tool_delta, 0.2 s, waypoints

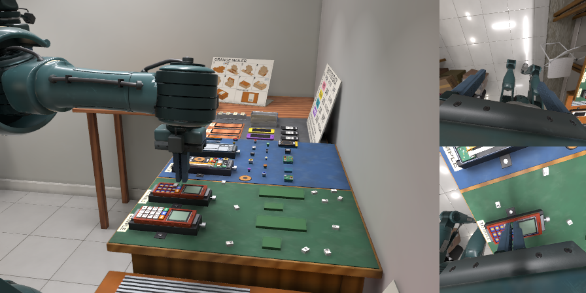R -90 377 824, 0 100 0, 98 0 -19, 4. L -560 159 1051, 0 100 0, 88 0 -47, 110. Base. Camera 428, 0 34 94, 100 0 0

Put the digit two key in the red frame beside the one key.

R524595495498507537514 L500500500 B500500500
